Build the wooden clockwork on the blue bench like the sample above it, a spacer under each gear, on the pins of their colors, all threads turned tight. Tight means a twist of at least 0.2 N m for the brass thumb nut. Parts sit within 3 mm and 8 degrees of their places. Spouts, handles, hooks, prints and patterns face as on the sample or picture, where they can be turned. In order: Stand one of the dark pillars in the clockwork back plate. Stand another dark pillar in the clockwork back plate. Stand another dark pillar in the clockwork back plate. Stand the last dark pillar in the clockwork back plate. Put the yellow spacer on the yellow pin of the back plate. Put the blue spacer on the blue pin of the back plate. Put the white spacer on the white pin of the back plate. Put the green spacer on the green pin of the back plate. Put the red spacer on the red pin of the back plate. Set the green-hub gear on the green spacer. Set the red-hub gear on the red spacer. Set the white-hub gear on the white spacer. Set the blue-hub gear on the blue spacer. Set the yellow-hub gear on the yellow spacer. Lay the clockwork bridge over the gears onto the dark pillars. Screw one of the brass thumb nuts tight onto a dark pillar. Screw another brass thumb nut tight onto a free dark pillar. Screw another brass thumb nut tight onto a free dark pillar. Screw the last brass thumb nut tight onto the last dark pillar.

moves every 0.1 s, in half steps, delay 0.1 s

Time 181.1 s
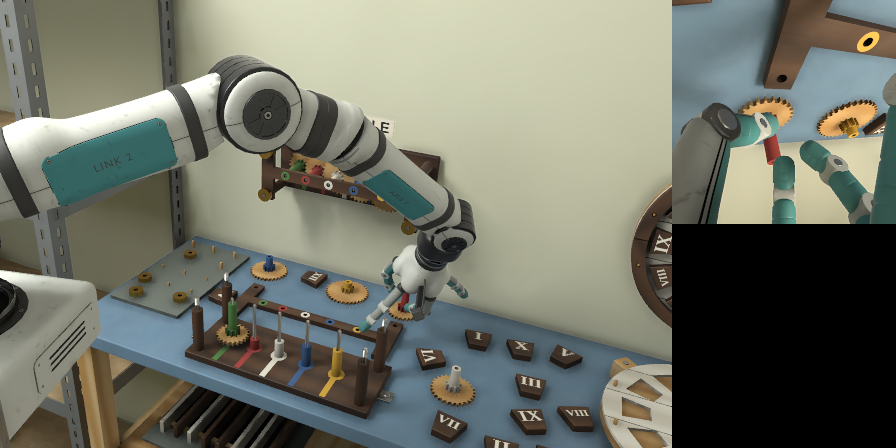C526 R544651499485586550457449575026t500479647i611464631m512517646r488517646l388464629e476542426

R516498542504498498500
R506496522
R499496504501500498500
hold
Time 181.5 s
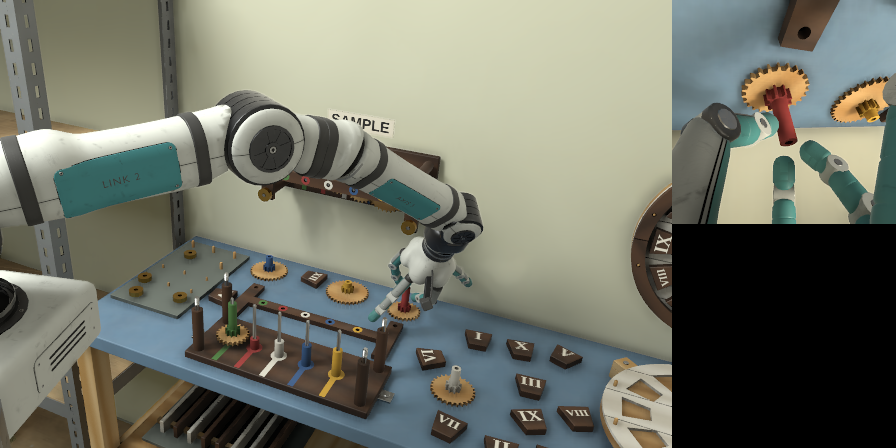C526 R548651507485585551456448573026t500479647i611464631m512517646r488517646l388464629e477553430

hold
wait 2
R497496500
hold
hold
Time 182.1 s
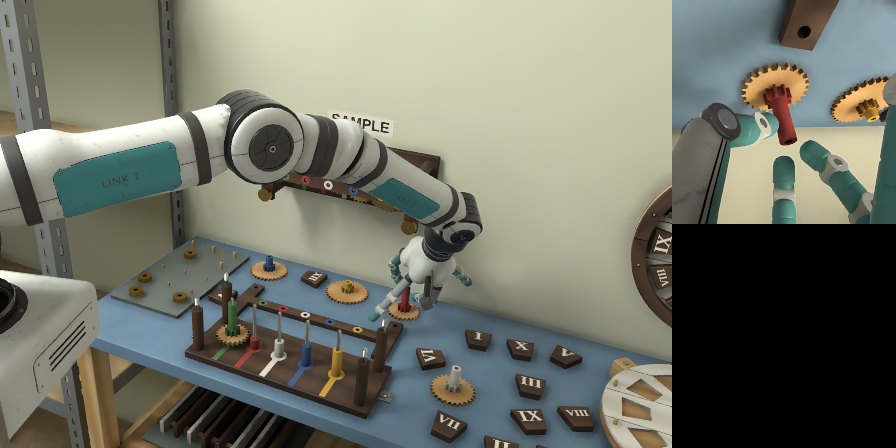C526 R548651507485585551456448573026t500479647i611464631m512517646r488517646l388464629e477553430

hold
R495508504
R493518510
R492520511
R494514508t500502500i502499498m499499500r501499500
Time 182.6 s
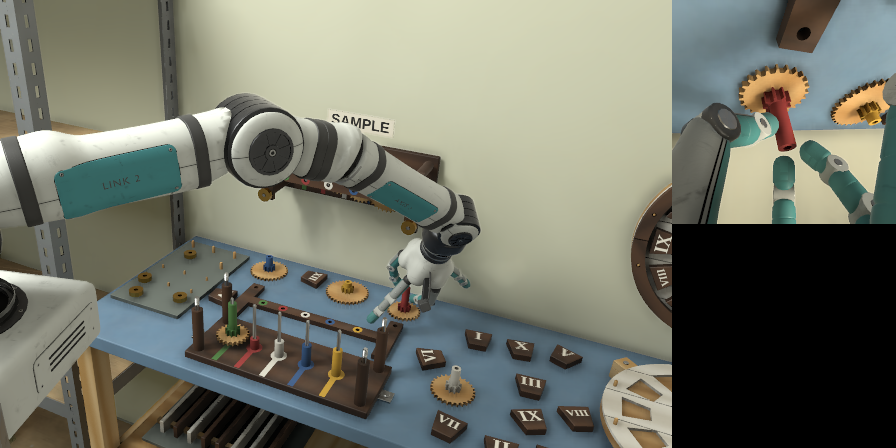C526 R547653509485585551456448573026t500479647i611464631m512517646r488517646l388464629e477555431

R495508504t500506500m497496500r503496500
R497502500
Rt500506500m497496500r503496500
R498498499t500501500m497496500r500500499
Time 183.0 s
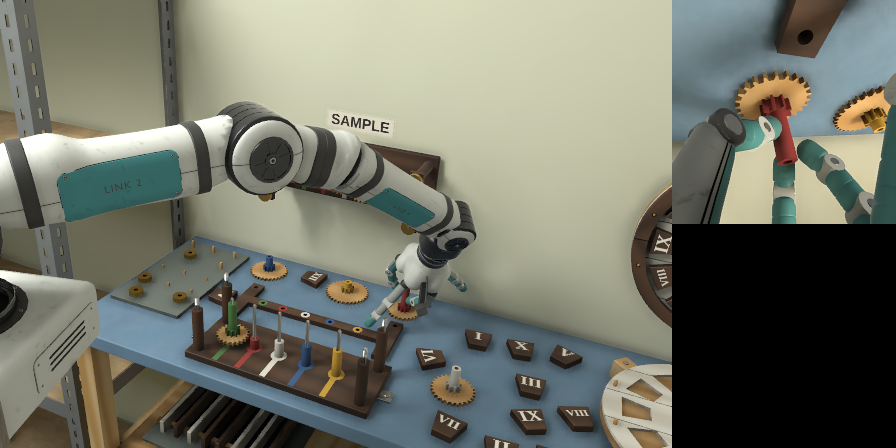C526 R546656510485585551456448573019t500484647i611464631m510514647r489515647l388464629e477557432

Rt500502499m499499499r501498499
Rt500508495i501500499m496495496r505494496l502501502
Rt500514492i498501502m493491493r508489493l506502505
R497496498t500512493i494502505r507490494
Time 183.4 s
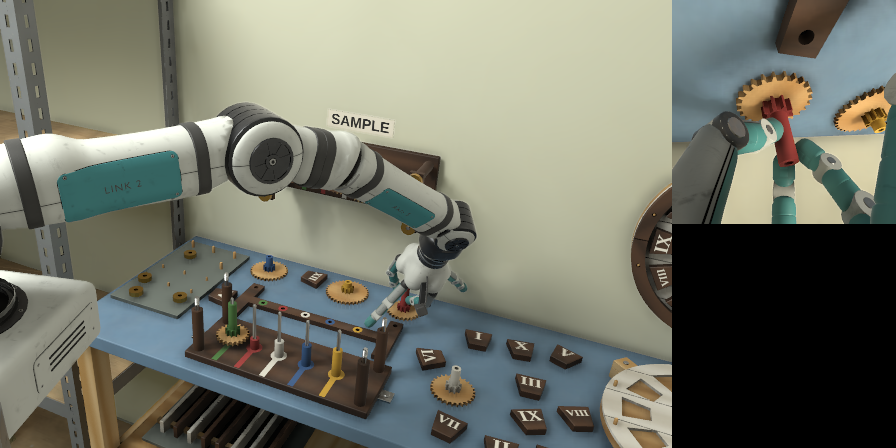C526 R546656510485585551456448573016t500486647i611464631m509513647r490514647l388464629e477558432

R498488493i493502506l506502505
R501480488i493502505l506502505
R501478486i494502504r506492495l506502505
R501480488i495501503m494494496l506502504
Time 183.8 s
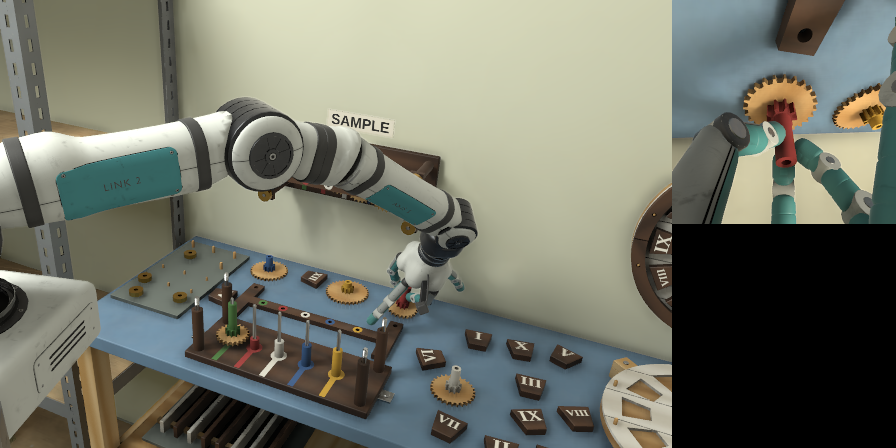C526 R547654509485585551456448573011t500488646i604466637m509511645r491511646l395466636e477555431

R500486493i494502504l506502504
Ri494502504l507502504
Rr506493495l507502504
Rl506502504
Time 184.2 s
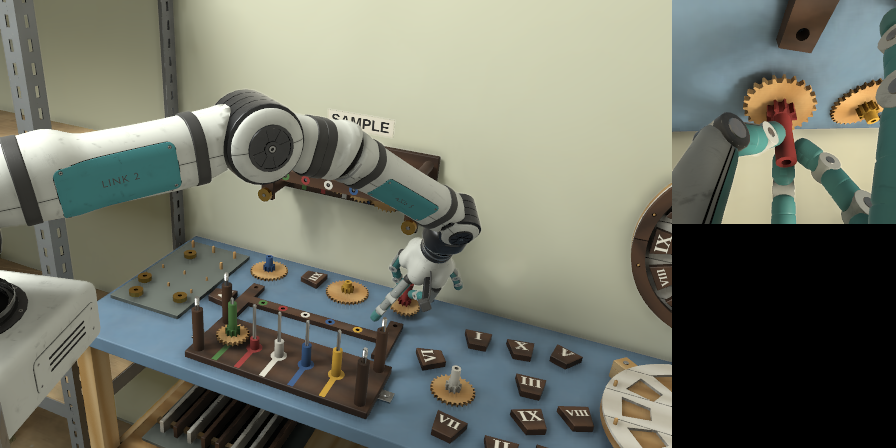C526 R547652508485585551456448573011t500488646i596469642m509511645r491511646l402468641e477553430

R496496495l506502503
R487490475
R476484452m493494496l501500500
R462474431498500499500l501500500
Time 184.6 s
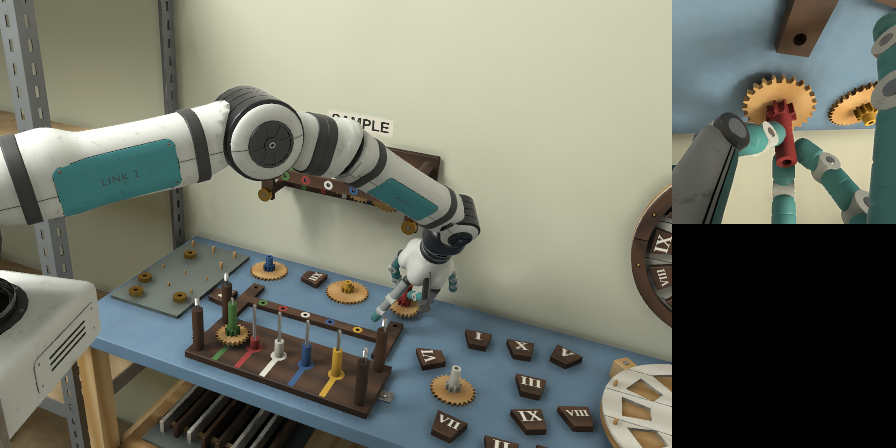C526 R546651505485585551456448573011t500488646i594469643m509511645r491511645l410471645e477550429

R448466420498498499500
R435456423497494498500t500511494m492494495r507493495
R425448436492490497500t500513493m491493494r508492495
R417440457491488496500t500514491m491491492r509491493
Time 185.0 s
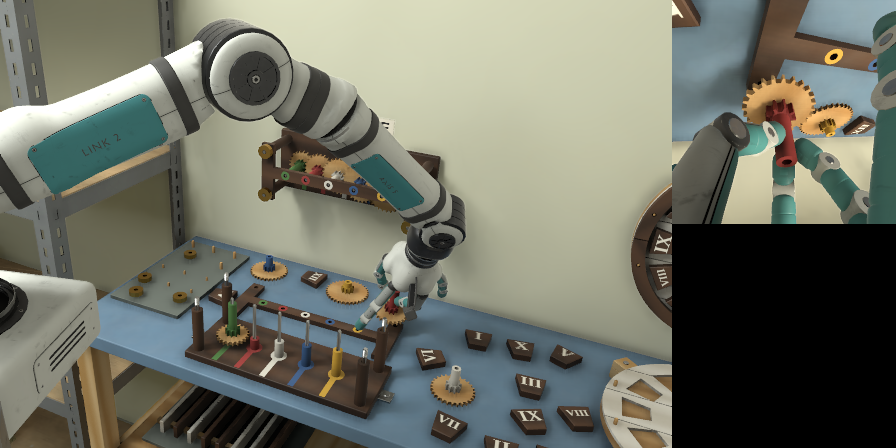C526 R536644489486585550454450573011t500488646i594469643m509511646r491511645l411471645e472529422

R411436472492486494500t500514491m490490492r509489492
R409436481490484493500
R408436486489482494500
R406438484491484496500
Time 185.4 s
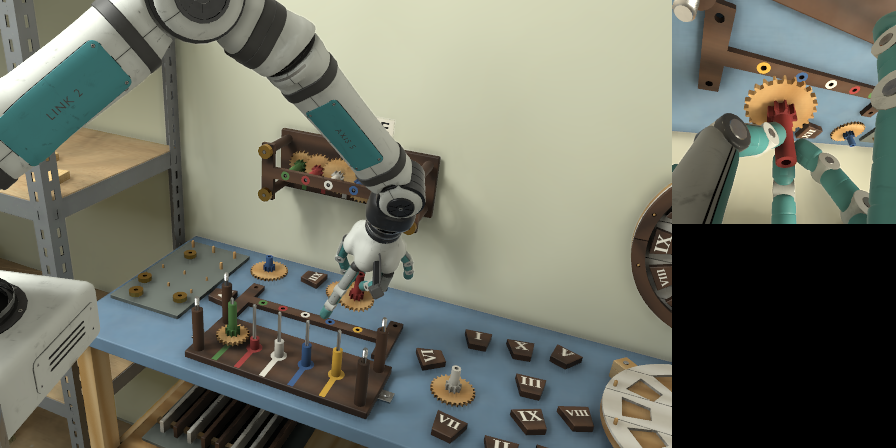C526 R517631482486589543444457571011t500488645i594469643m508511645r491511646l411471645e458508418

R405440483491484496500
R404442480491486496500
R404446478492486497500
R401456475492486497500
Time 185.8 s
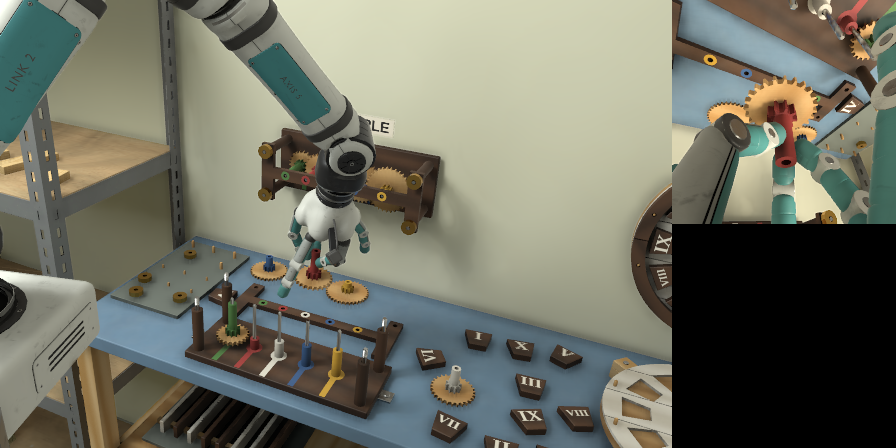C526 R497619478486592536435464567011t500488645i594469643m508511645r491511646l411471645e441493413

R403476476491488498500
R423520482493490500500
R450562487496492499500m490491492r510490492
R476568492t500511493m491493494r509492494
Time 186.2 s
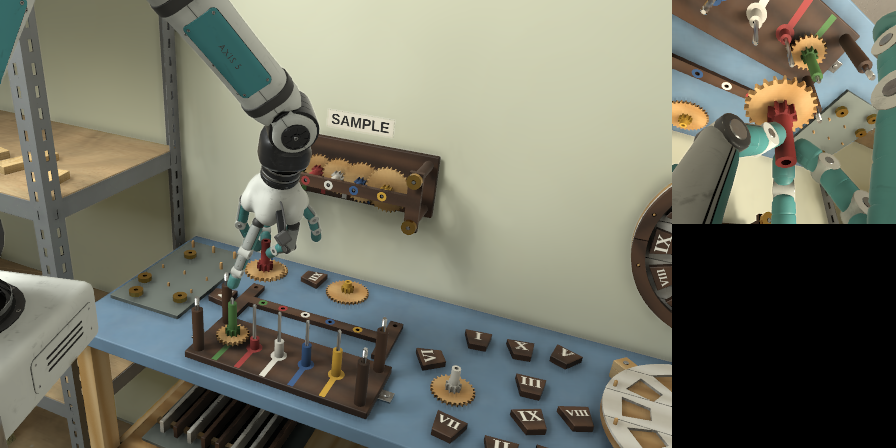C526 R476615472485595529428470563011t500488645i594469643m508511645r491511646l411471645e428486409

R494550498t500509495m493495495r507494495
R500526497
hold
hold
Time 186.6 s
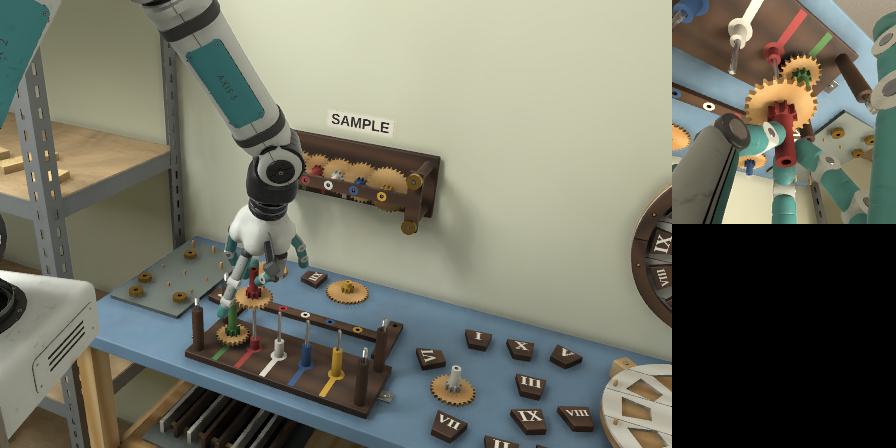C526 R473627472485595528427470562011t500488646i594469643m508511645r492512646l411471645e433489413

hold
hold
R501502498
R504506495
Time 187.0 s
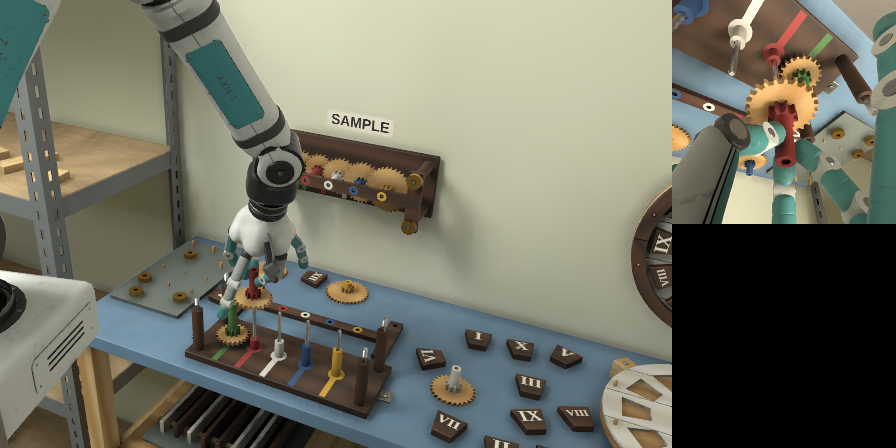C526 R473627471485595528427470562011t500488646i594469643m508511645r492512645l411471645e433489413

R504508495
R502508497
R500510497
R498510499
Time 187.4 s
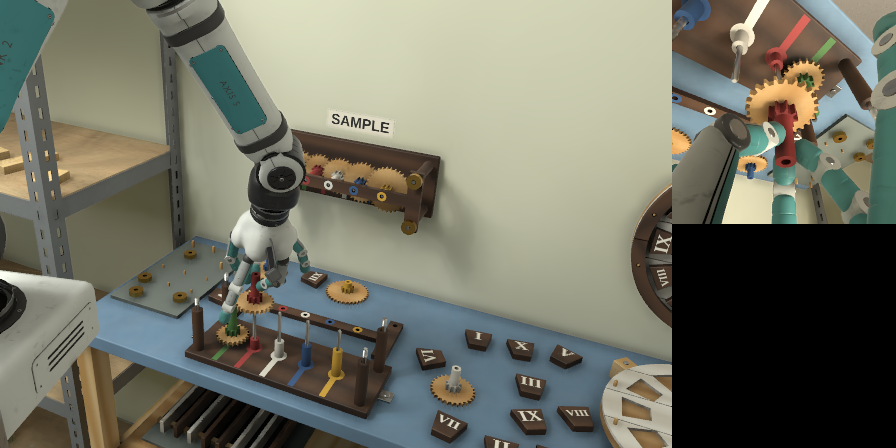C526 R474629471485595528427470562011t500488646i594469643m508511645r492512645l411471645e434490414

R498508499
R498504499
hold
hold
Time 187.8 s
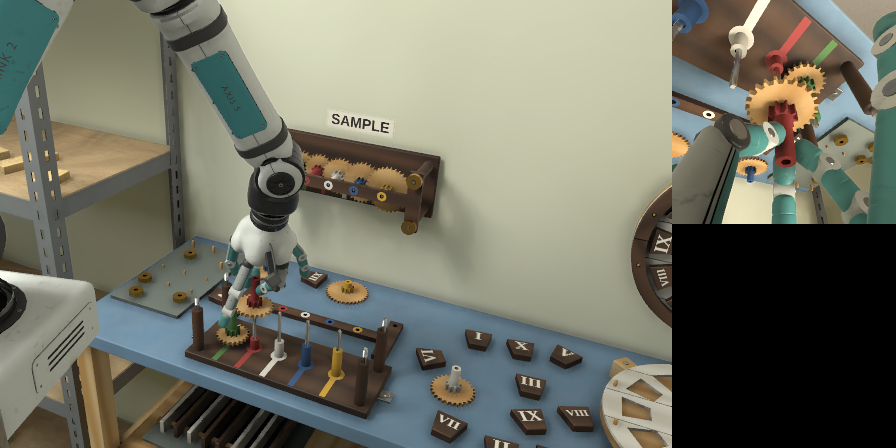C526 R474631471485595528427470562011t500488646i594469643m508511645r492512645l411471645e435491415

R497518500498500496500
R496540502496500492500
R496556502496500495500
R497558500
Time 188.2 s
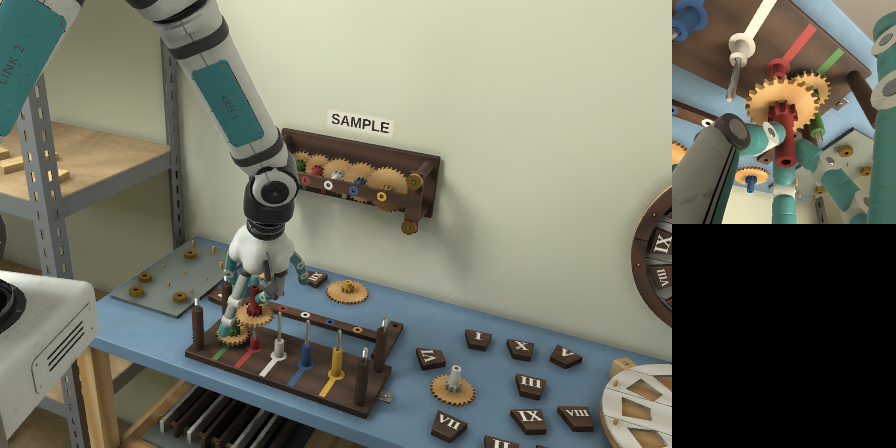C526 R474637472488596526426474562011t500488646i594469643m508511645r492512645l411471645e437492417

R498546499
R498530499t500508496m494496497r506495497
R498516499t500503499m498499499r502498499
R498506499t500499500m500501500r500501500
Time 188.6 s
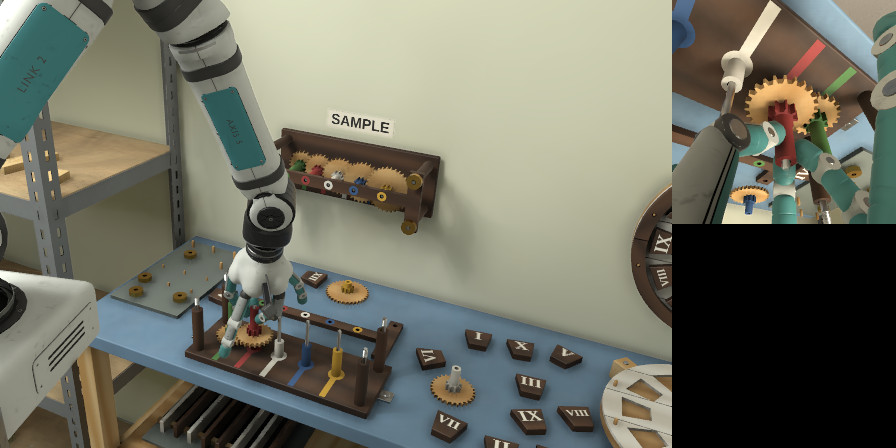C526 R474647471488596526426474562012t500487646i594469643m508511645r492512646l411471645e442498422

hold
R498496499m500501499r500501499
Rt500499499r499501499
Rt500497499m502503500r498503500
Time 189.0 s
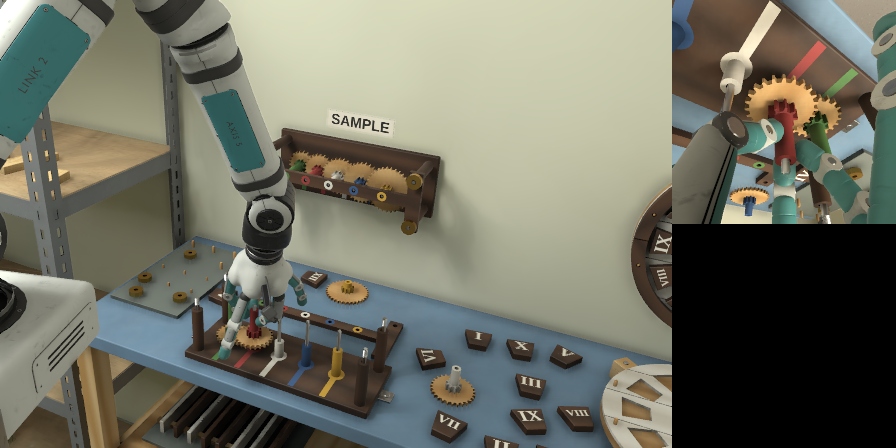C526 R473647472488596526426474562015t500485647i594469643m509512645r491513645l411471645e443498423

Rt500496499r498503500
Ri502499499l497499499
R501494498498502499500t500497501i510497493m501502501r499501501l488496493
R501474498498506499500i513496490r499501501l487496492
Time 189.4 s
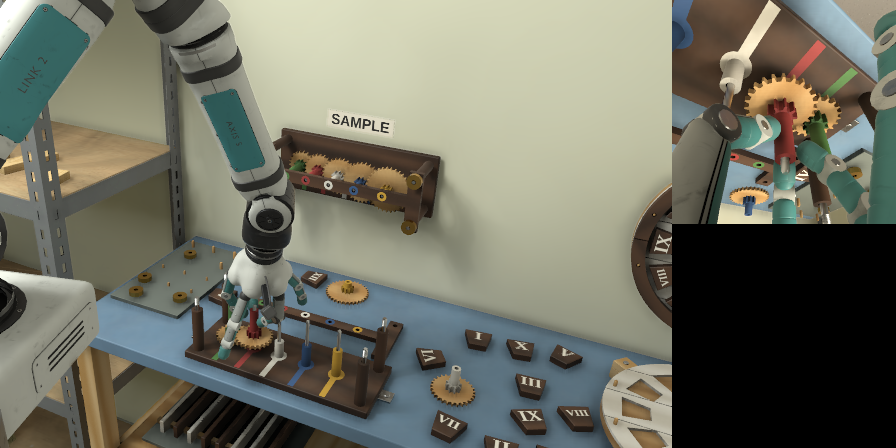C526 R473647472488596526427474563022t500482646i595469643m511515645r489516645l409470644e443498423

R505452496497510500500t500498501i513496490m501501501r499501501l487496492
R522436491493518502500i510497492m501501501l489497493
R547432488489528504500i506498495l491497493
R574454481489530504500i504499497l493498494
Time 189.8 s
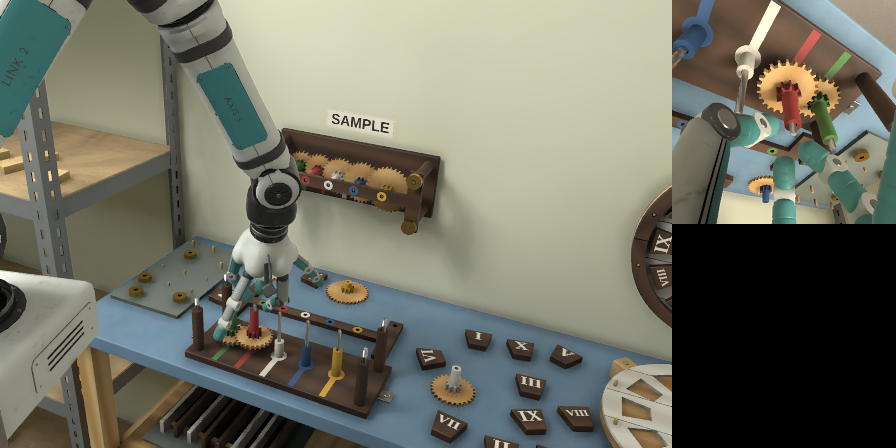C526 R477636471490597523434476572025t500479647i610464632m512516646r488516646l392465634e438494418

R591482476489530504500i502499498
R599496475490530503500
R599500475492530501500l497499497
R598500476492530501500
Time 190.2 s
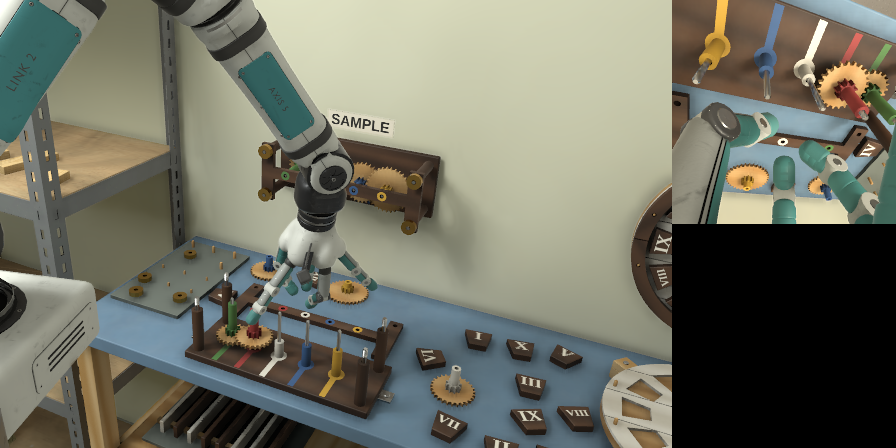C526 R498632466492598518454481587025t500479647i612463629m512516646r488517646l389464631e443495416

R598500476492530501500
R598498474490528500500
R597498475490528500500
R597496475491530498500
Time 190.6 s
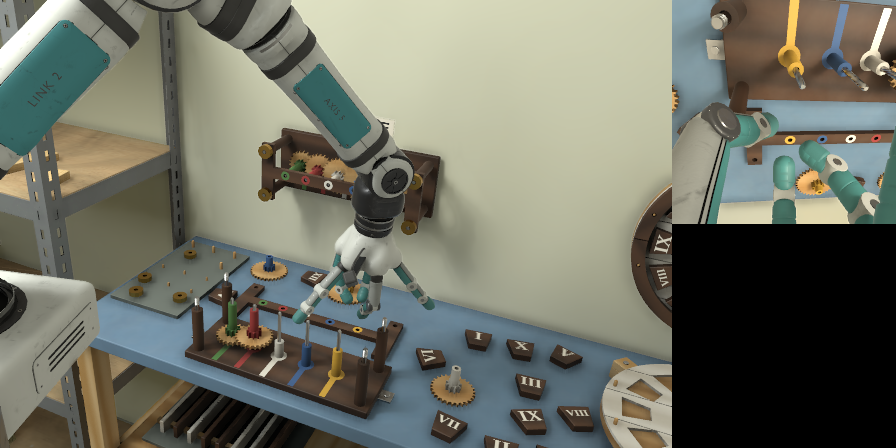C526 R520632460494599512475487596025t500479647i612463629m512516646r488517646l389464631e454503416

R597496475492530497500
R597496475492530497500
R597500475491530498500
R593516477491530498500
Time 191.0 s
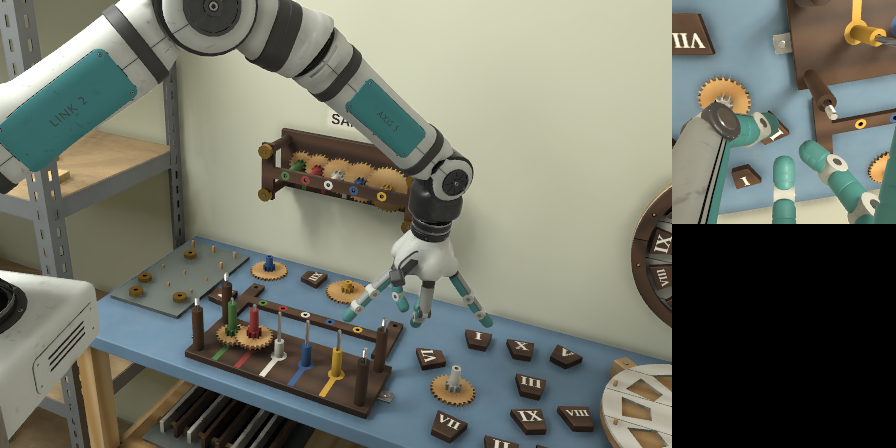C526 R543631455497600507498493600025t500479647i612463629m512516646r488517646l389464631e464513416

R584536478492532497500
R559558485494530495500
R536572489494524495500
R514564495497516498500
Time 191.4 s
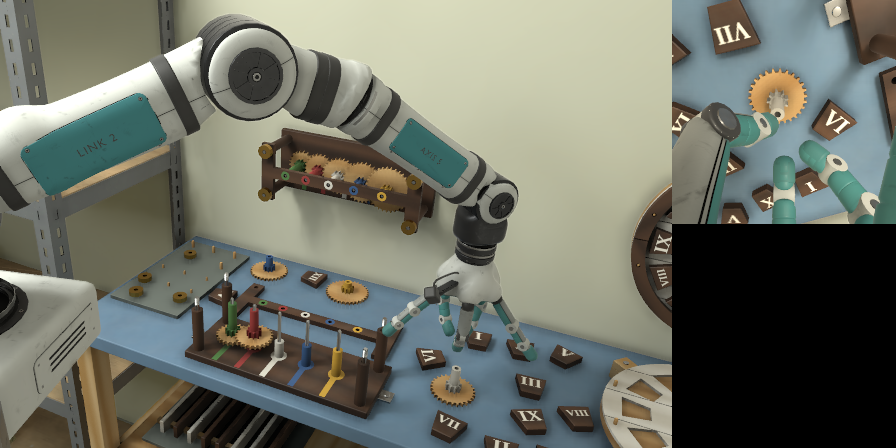C526 R559642451499600501521499598025t500479647i612463629m512516646r488517646l389464631e475529417

R501544498500508497500
R498520499500504497500
hold
R497498500
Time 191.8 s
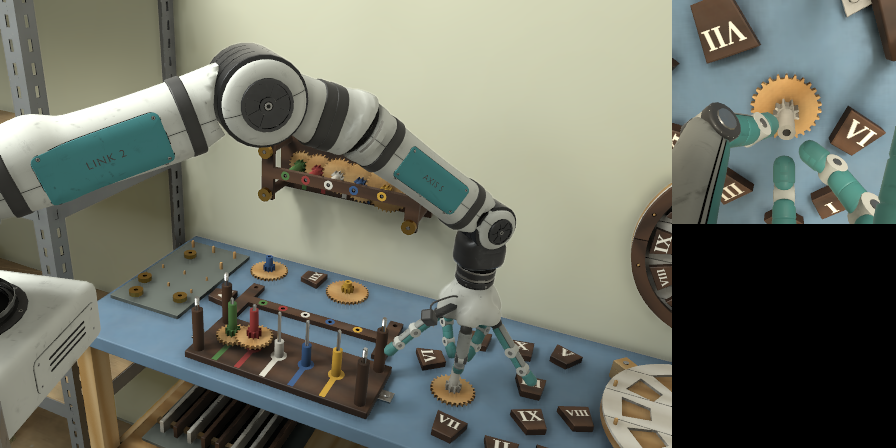C526 R561650451500600500527500596025t500479647i612463629m512516646r488517646l389464631e478537418

hold
hold
hold
R497512498
R497524498
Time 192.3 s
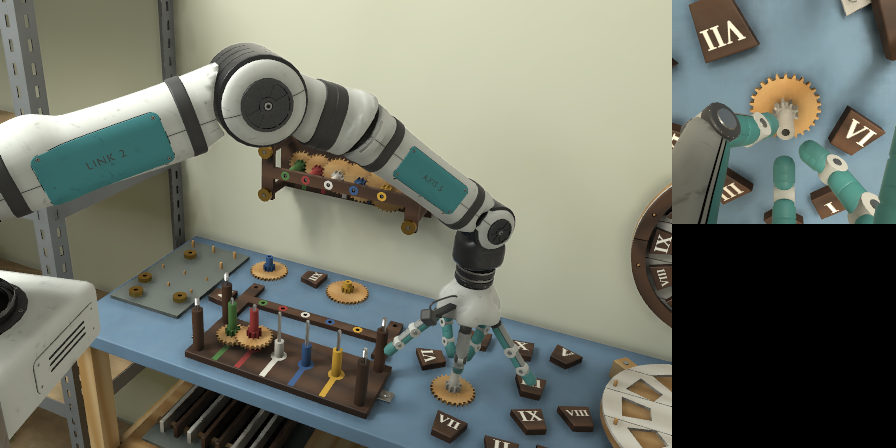C526 R560650451500600500527500596025t500479647i612463629m512516646r488517646l389464631e478537418

R498526499500498500500
R497520500t500502500m499499500r500499500
R496512499t500505500m497496500r502497500
R498504499t500505500
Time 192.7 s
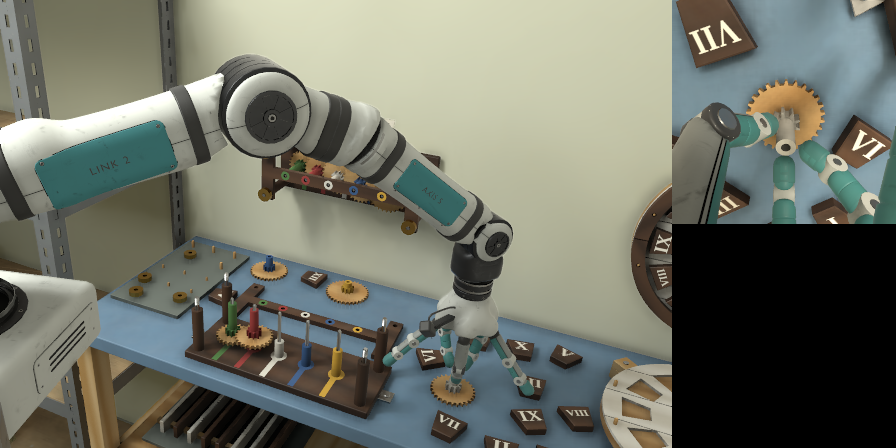C526 R560656451500600500526500597025t500480647i612463629m512516646r488516646l389464631e479541418

Rt500505500m497496500r503496500
Rt500505500m497496500r503496500
Rt500505500m497496500r503496500
Rt500500499m500499500r503496500
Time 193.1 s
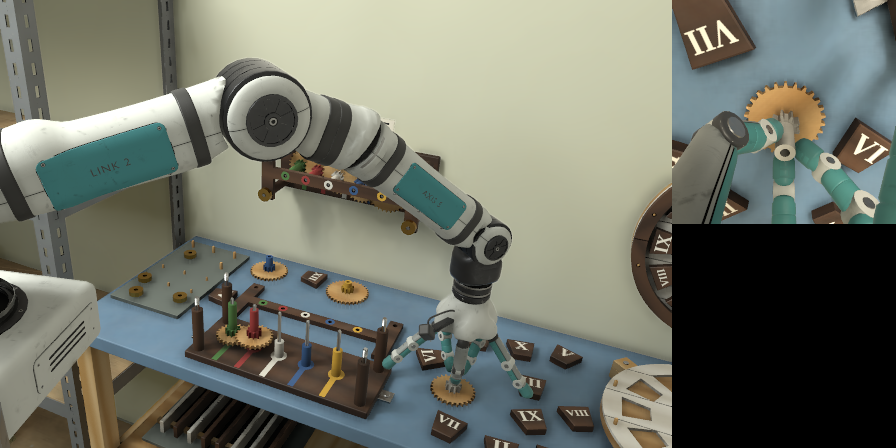C526 R560657451500600500526500597014t500486647i612463629m509512647r491513647l389464631e479541419

R497498498t500505497m497496497r502497498
R497496498t500512493i496502504m494492494r505493494l501500501
R498486499t500517490i494502505m491489492r507490492l504501504
R498476499t500513493i494502505m493491494r506492494l507502506
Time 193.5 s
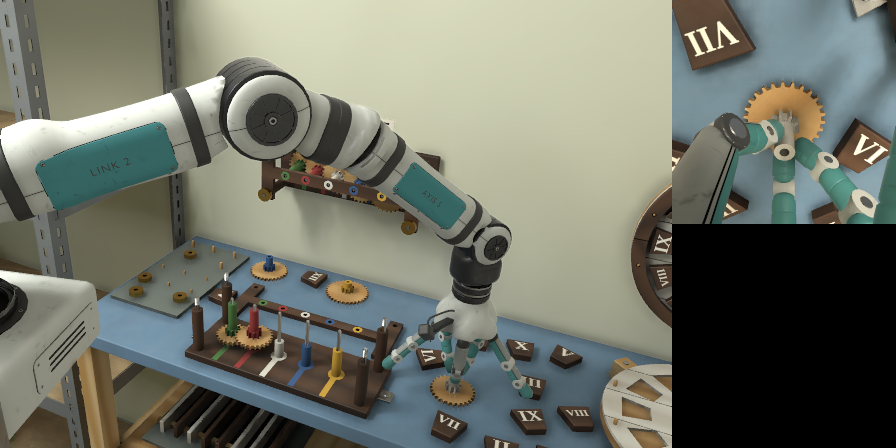C526 R560657451500600500526500597011t500487647i612464630m508511647r492511646l389464631e479541418

R497474498i494502505l507502506
R497480498i494502505m492491493l506502505
R498486499t500512493i494502504r506491494l505501503
Ri494502504m492490493l503501502
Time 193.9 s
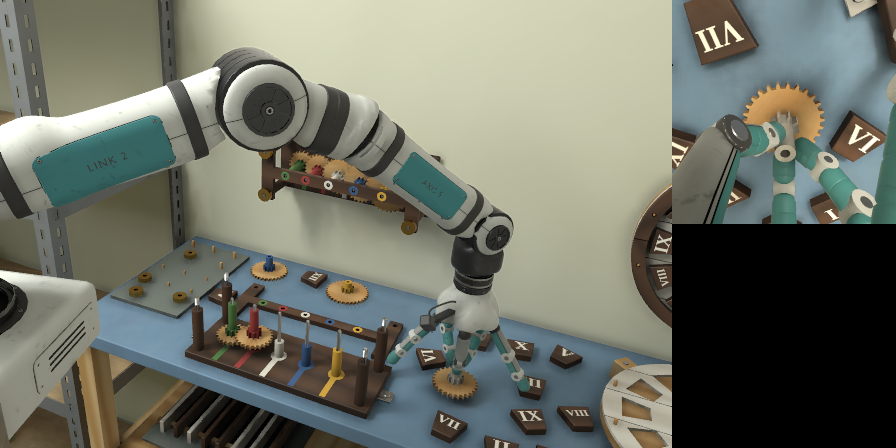C526 R560652451500600500526500597010t500488646i604466636m508511647r492511646l397466638e478538418

Rt500513492i493502504r507491494
Ri493502504m492490493l499500499
R497494498i493502504m491490492r507490493
R497474498t500514492i493502503m491489492r508490493
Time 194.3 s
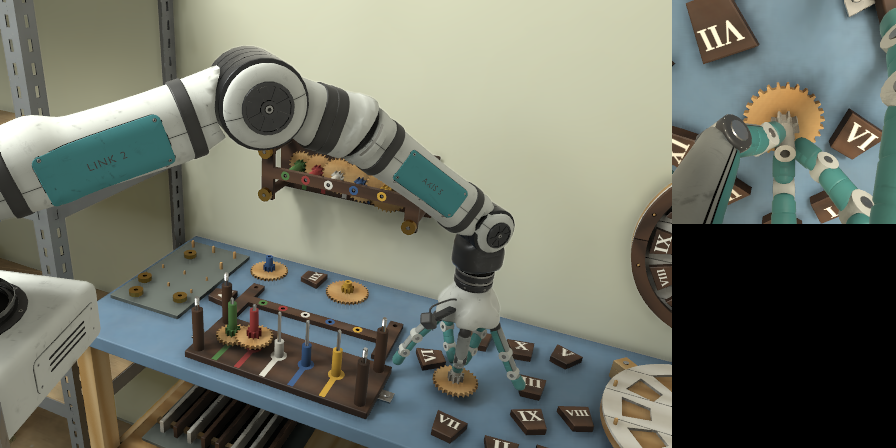C526 R560652451500600500526500597010t500488646i596469641m508511646r492511646l403468642e478538418

R498450499
R496424499t500514491
R489406502
R471404505t500515490i500500501m490489491r508489492
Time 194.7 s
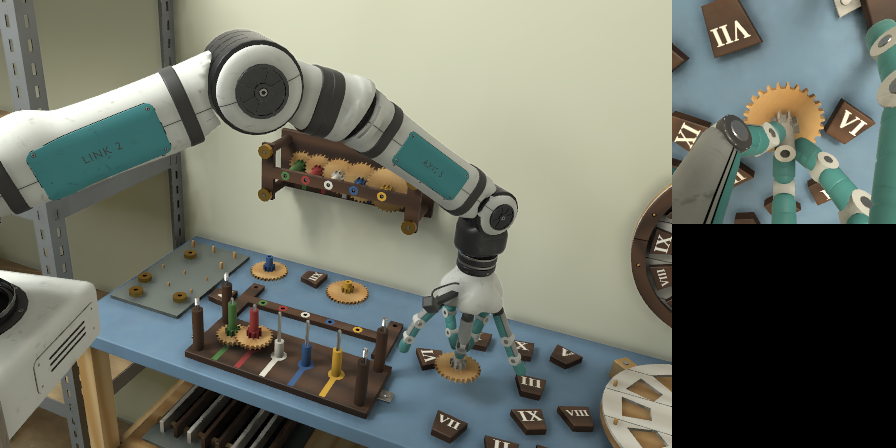C526 R560642451500600500526500597010t500488646i589471645m508510646r492511646l405469643e476532417

R448416509502502501500t500515491m490488491
R425440513m489488491r509488492
R407466517499502502500
R400486520
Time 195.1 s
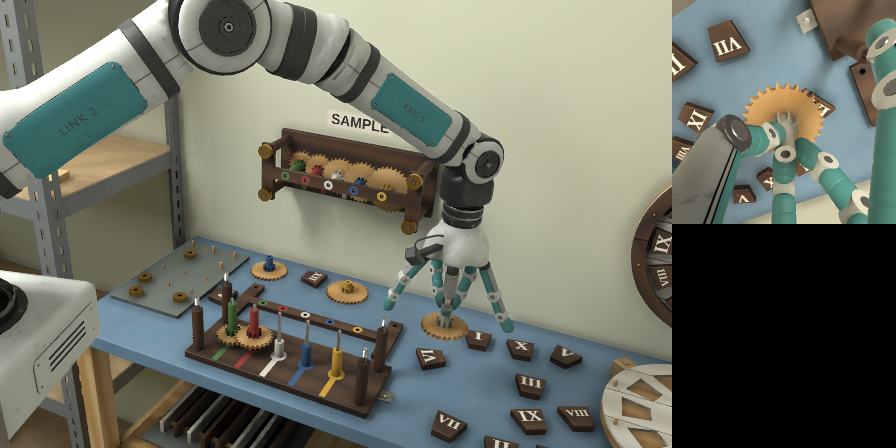C526 R550625453501600501527499596010t500489646i590471645m508511646r492511646l405469643e466515416

R397494520500504503500
R397496520
R397498520500502503500
R397498520500502503500
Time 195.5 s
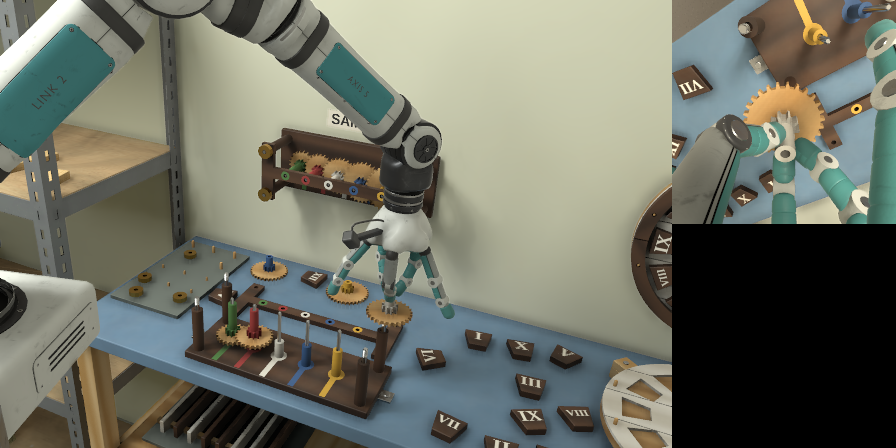C526 R527623458500600500529500596010t500488646i589471645m508511646r492511646l405469643e454503416

R397498520500502503500
R398498518499502502500
R398500518499504502500
R403506519500504503500
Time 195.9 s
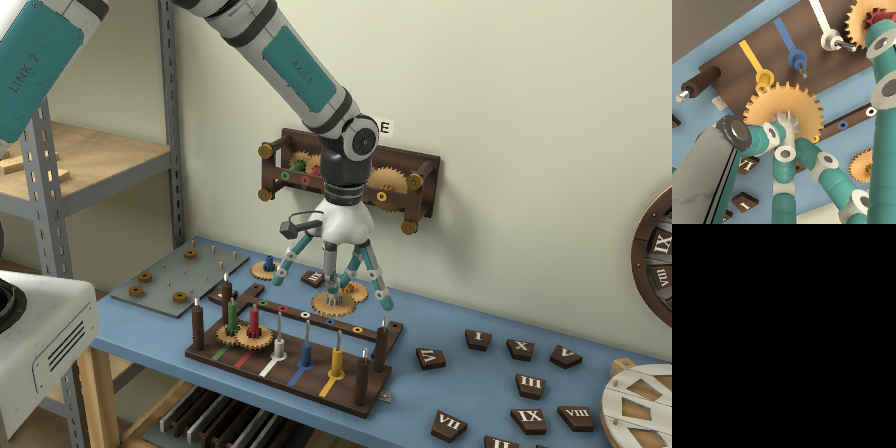C526 R505623462499600500531500595010t500488646i589471645m508511646r492511646l405469643e442495417

R412512516
R439520511
R466524505
R487518500
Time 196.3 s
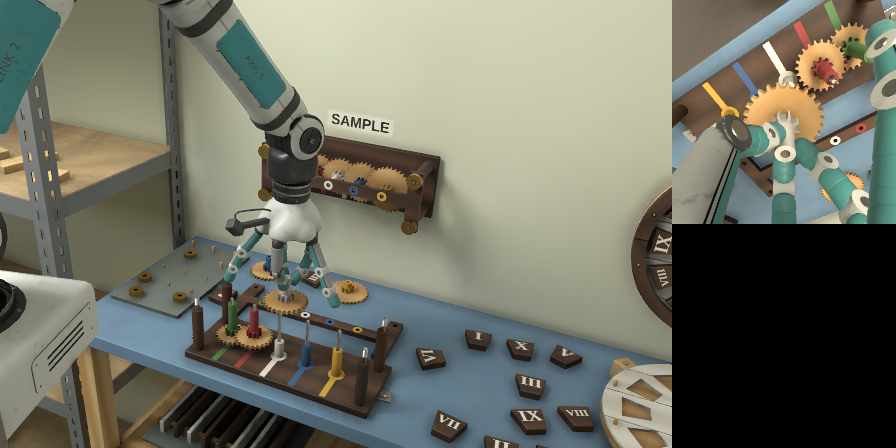C526 R486626466498600500532501595010t500488646i589471645m508511646r492511646l405469643e434492418

hold
R498498499
hold
R500498497
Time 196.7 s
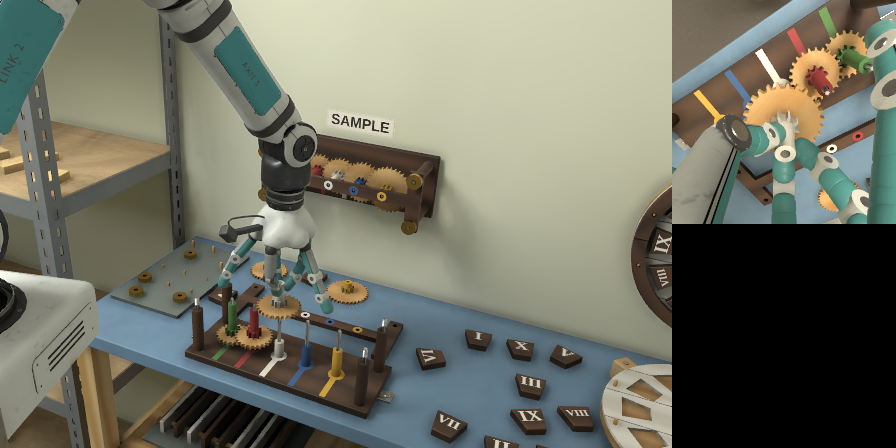C526 R484629467497600500532501595010t500488646i589471645m508511646r492511646l405469643e435492419

R501502498
R501506498r510489491
R501508498
R500510497
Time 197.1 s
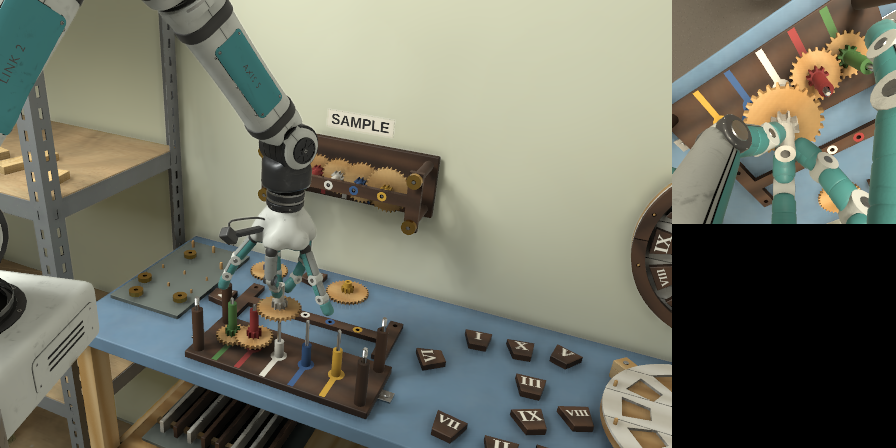C526 R485630467497600500532501595010t500488646i589471645m508511646r492511646l405469643e435493419

R500510497
R498510499
R498508499m488488490
hold
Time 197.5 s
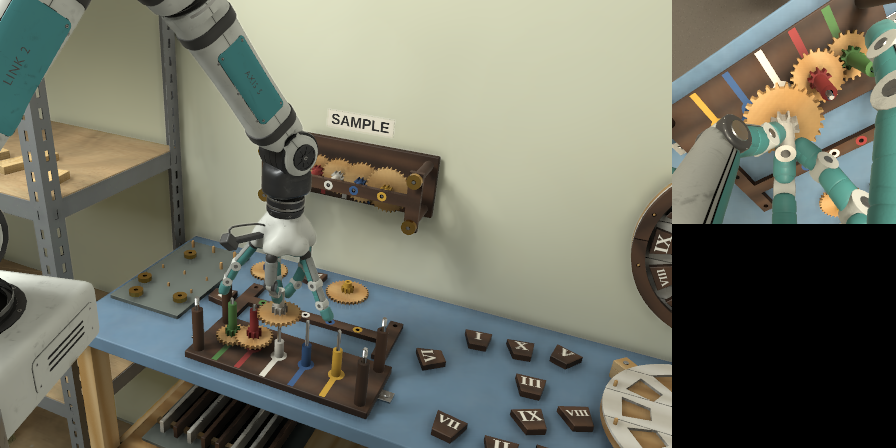C526 R485632467497600500532501595010t500488646i589471645m508511647r493511646l405469643e436494420

hold
R500514497502502501500
R500534497
R500546497
